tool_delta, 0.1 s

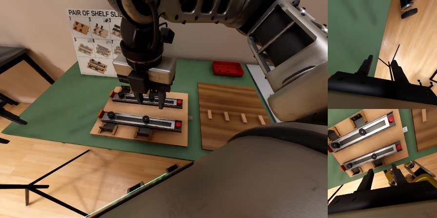R -36 231 190, 0 100 0, 96 0 -28, 50. L -473 315 142, 0 100 0, -14 0 -99, 52. Base. Head -25 54. Camera 392, 0 81 58, 100 0 0

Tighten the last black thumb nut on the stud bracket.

done
